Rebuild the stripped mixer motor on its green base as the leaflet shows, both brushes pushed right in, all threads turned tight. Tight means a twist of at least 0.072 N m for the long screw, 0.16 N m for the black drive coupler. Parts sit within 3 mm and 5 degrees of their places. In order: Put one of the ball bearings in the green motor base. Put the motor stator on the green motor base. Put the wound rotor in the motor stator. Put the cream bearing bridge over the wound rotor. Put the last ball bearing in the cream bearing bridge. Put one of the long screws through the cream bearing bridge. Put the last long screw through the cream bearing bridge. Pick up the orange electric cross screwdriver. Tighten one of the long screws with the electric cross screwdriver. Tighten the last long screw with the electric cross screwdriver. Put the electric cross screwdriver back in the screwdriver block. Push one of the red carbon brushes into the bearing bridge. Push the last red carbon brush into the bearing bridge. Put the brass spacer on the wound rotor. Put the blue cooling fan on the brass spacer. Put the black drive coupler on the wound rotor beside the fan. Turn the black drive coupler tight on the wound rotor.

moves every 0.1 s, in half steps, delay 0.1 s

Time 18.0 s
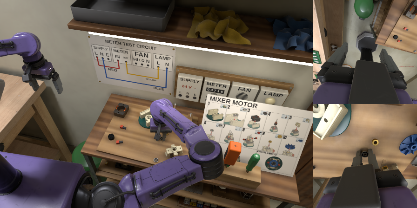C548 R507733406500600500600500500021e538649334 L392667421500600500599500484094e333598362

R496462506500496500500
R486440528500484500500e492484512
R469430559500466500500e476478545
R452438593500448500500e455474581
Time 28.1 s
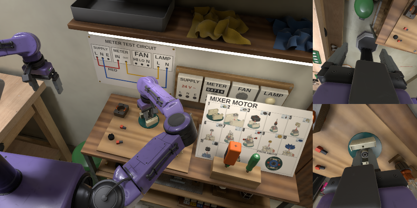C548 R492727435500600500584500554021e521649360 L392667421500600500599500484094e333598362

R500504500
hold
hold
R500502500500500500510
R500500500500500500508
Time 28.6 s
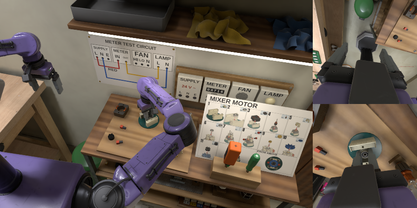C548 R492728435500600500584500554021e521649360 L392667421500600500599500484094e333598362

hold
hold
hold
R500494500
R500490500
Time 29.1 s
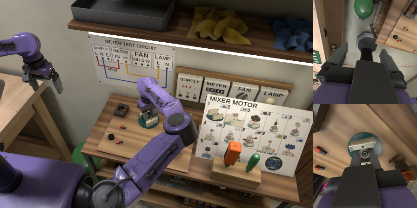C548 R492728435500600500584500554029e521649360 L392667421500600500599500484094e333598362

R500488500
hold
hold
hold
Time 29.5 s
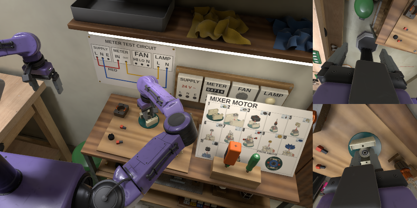C548 R492726435500600500584500554029e521648360 L392667421500600500599500484094e333598362

R500500500499500498483
R500502500
R499506498e501510502
R499510498
R499512498
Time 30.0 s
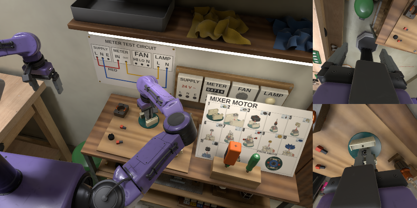C548 R492727435501600500584499554012e521648360 L392667421500600500599500484094e333598362

R500512500
hold
hold
hold
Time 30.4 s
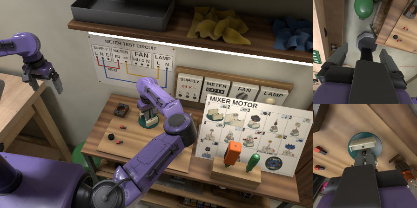C548 R492728435501600500584499554012e521650360 L392666421500600500599500484094e333598362

hold
R498482501500502500540
R492460501500506500540
R464448512500528500540
R428458521500552500525
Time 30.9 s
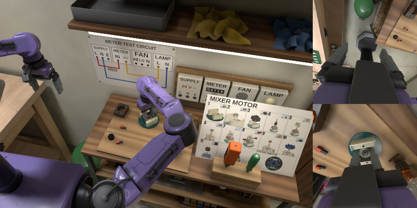C548 R492726435500600500585500553047e521648360 L392667421500600500599500484094e333598362

R393474534500576500500e429472551
R372488541500590500500e409480562
R366498544500596500500e401488559
R374506540500592500500e397494554
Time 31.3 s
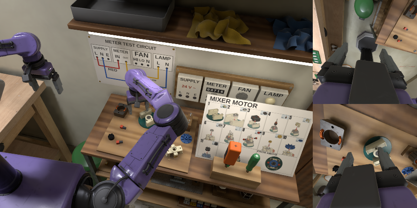C548 R477720440500600500598500518072e511643367 L392667421500600500599500484094e333598362

R398512532500576500500e411502541
R427516523503554501500e436506528
R460514513503532501500
R481508506
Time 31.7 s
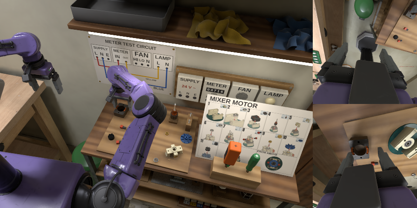C548 R459722446501600499596499471072e495643375 L392667421500600500599500484094e333598362

hold
hold
hold
hold
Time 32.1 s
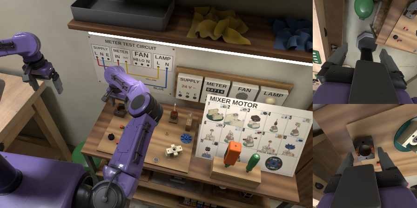C548 R456723447500600500594500465072e493643376 L392667421500600500599500484094e333598362

R501504502
R502510505500498500500
R502518504
R501526502
R500530500
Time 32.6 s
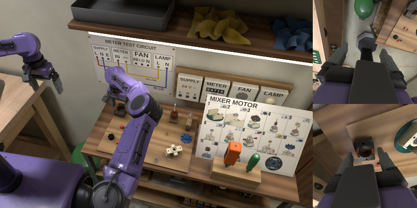C548 R456724447500600500594500466072e493644376 L392667421500600500599500484094e333598362

R500530500
R500522500
hold
hold
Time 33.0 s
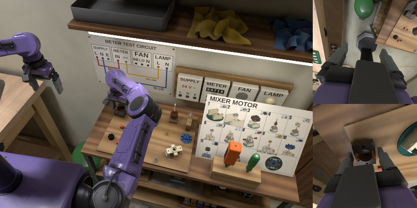C548 R456729447500600500594500466072e492647377 L392667421500600500599500484094e333598362

hold
R502500499500500500460
R502500499500500500460
R500500500500500500460
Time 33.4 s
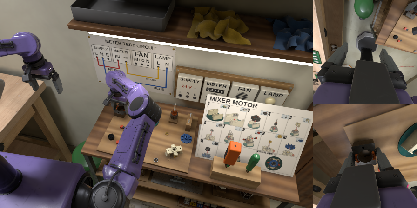C548 R456729448500600500594500466056e492647377 L392667421500600500599500484094e333598362

R500500500500500500490
R500500500500500500490
R500500500500500500490
R500496500
R504478498500498500500
R510458498500492500500
R535436489500476500500e538472481
R560426478500456500500e562470468
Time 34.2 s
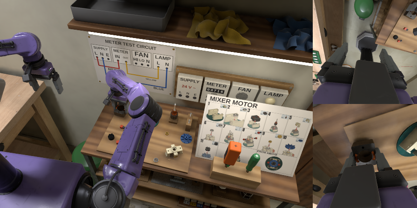C548 R457727448500600500594500467056e493645376 L392667421500600500599500484094e333598362

R588434468500436500500e585476456
R608448463498422501500e593488448
R618468459498416501500e594502445
R618482459498416501500e589512443
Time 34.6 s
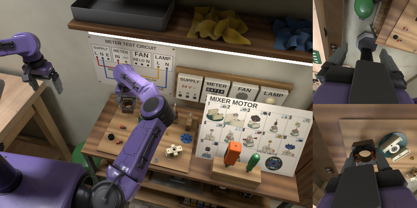C548 R469717443500600500600500499056e505641370 L392667421500600500599500484094e333598362

R606494462500424500500
R589504469500434500500
R560514478499454498500
R534522487499474498500
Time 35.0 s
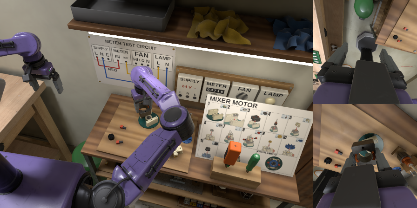C548 R488715437500600500590500543056e519643360 L392667421500600500599500484094e333597362

R513518494500488500500
R504508498500496500500
hold
hold
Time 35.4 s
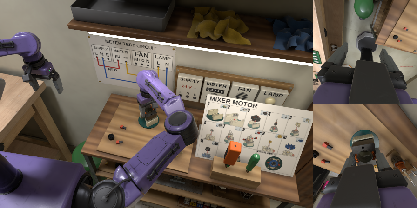C548 R492719435500600500584500554056e521645359 L392667421500600500599500484094e333597362

hold
hold
hold
R499496498
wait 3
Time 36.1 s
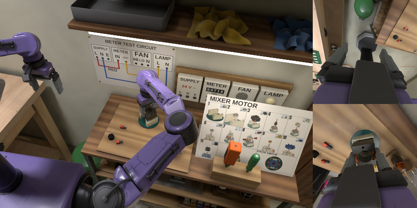C548 R492719435500600500584500554056e521645359 L392667421500600500599500484094e333597362

R499504498
R499510498
R499516498
R499514498
hold
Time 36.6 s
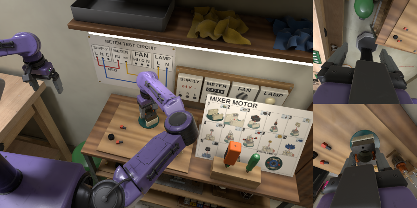C548 R492721435500600500584500554056e521646359 L392667421500600500599500484094e333597362

R499502498
hold
hold
hold
R500500500500498500510
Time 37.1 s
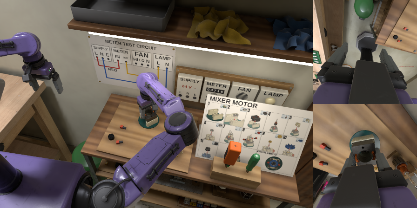C548 R492722435500600500584500553056e521646359 L392667421500600500599500484094e333597362

R500494500500498500507
R499474498
R502448499500502500500e503484492
R511422500500508500500e505474487
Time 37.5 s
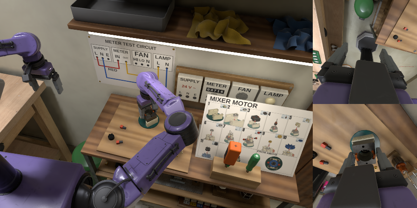C548 R492720435500600500584500554063e521646359 L392667421500600500599500484094e333597362

R522408501500518500500e505468482
R548406501500536500500e508464479
R576414499500556500500e511466475
R600432499500574500500e513474475
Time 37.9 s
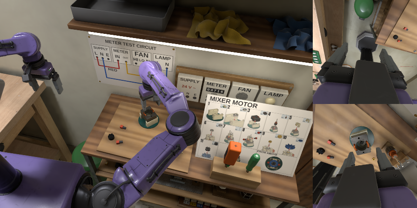C548 R497705435500600500590500543063e522641356 L392667421500600500599500484094e333598362

R609452500498582501500
R607474501498580501500
R597490503500572500500
R577504501499558498500
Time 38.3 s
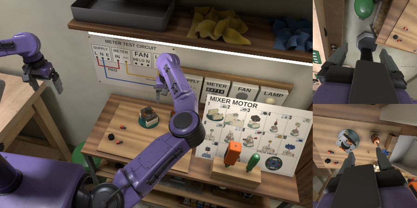C548 R515697435499600500600501498063e524637352 L392667421500600500599500484094e333598362

R555510500499542498500
R530510500
hold
hold
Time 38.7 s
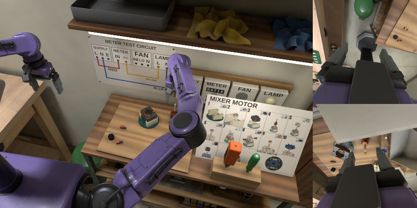C548 R524698435500600500597500474063e525637352 L392667421500600500599500484094e333598362

hold
R498500501502500499461
hold
hold
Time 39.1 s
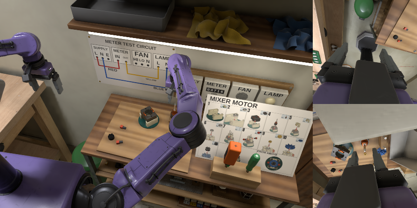C548 R524698435500600500597500474028e525637352 L392667421500600500599500484094e333598362

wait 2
R500502500
R499508503
R499520503
R498530501
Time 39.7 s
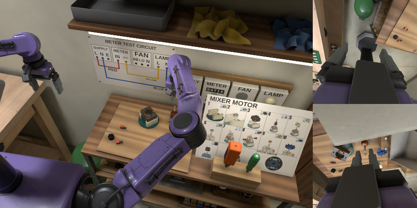C548 R524699435500600500597500474024e525637351 L392667421500600500599500484094e333598362

R500544500e506522504
R500554500
R500552500
R500542500
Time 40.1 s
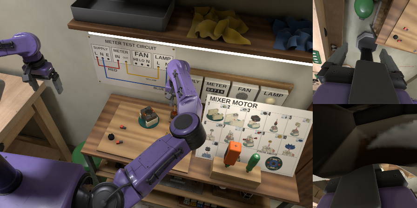C548 R524707436500600500597500474024e525640352 L392667421500600500599500484094e333598362

R502524499
hold
hold
hold
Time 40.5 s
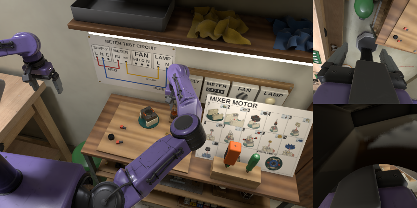C548 R524711436500600500597500474024e526642353 L392667421500600500599500484094e333598362

R500500500500500500476
hold
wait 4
R500494500
R497468499
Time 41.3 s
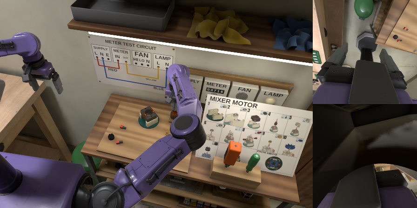C548 R524711436500600500597500474007e526642353 L392667421500600500599500484094e333598362

R496438500
R476410500
R454402499e488460497
R419412499500498500500e483462501
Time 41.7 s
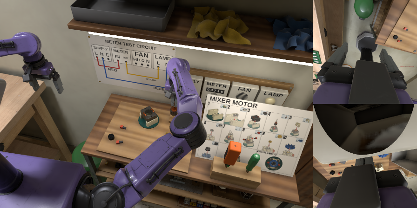C548 R523701436500600500597500474007e525639352 L392667421500600500599500484094e333598362

R394430498500496500500e479464507
R377456498500494500500e473468514
R373476499500494500500
R392496497
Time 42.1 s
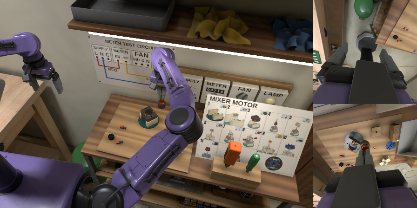C548 R505690436500600500597500476007e522633353 L392667421500600500599500484094e333597362

R420508498
R457510497
R481506497
hold
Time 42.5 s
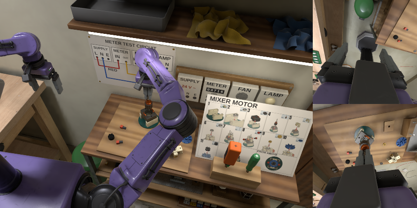C548 R493691435500600500597500477007e518630355 L392667421500600500599500484094e333598362

R499498498500498500500
hold
hold
hold
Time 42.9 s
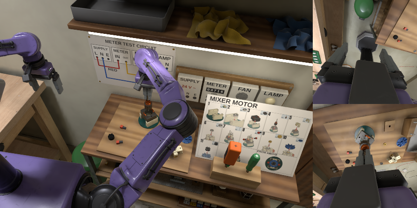C548 R492692435500600500598500478007e518630355 L392667421500600500599500484094e333598362

R500522500
R500548500
R500572500e510532509
R500578500
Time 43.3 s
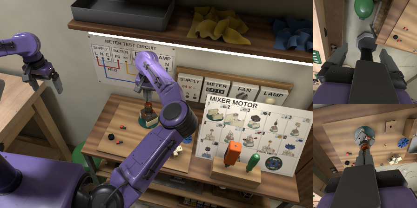C548 R492696435500600500598500478007e518631356 L392667421500600500599500484094e333598362

R499564498
R499546498
R499526498
R499516498
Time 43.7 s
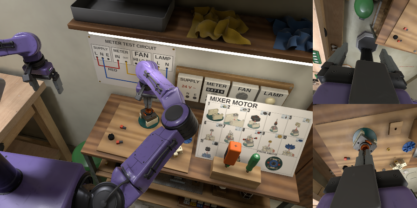C548 R492707435500600500598500478007e519636357 L392667421500600500599500484094e333597362

hold
R499502498
hold
hold
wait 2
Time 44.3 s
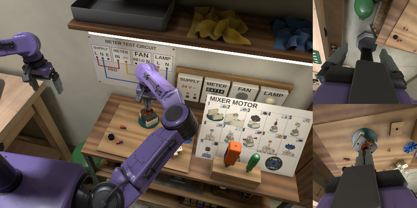C548 R492709435500600500598500478007e519636358 L392667421500600500599500484094e333597362

R500500500
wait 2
R500502500500500500540
R500500500500500500540
R500500500500500500540
R500500500500500500528
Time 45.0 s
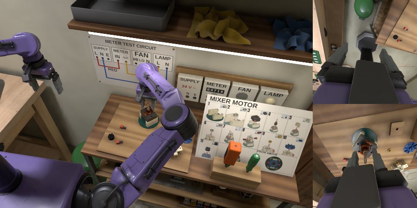C548 R492709435500600500598500478051e519637358 L392667421500600500599500484094e333597362

hold
hold
R500484500
R500460500
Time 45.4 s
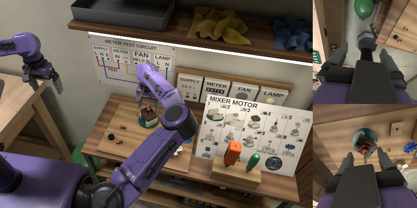C548 R492709435500600500598500478070e519637358 L392667421500600500599500484094e333597362

R501440497500502500500
R503436492500506500500e504478483
R516448471500518500500e519480468
R537466440500540500500e541482440
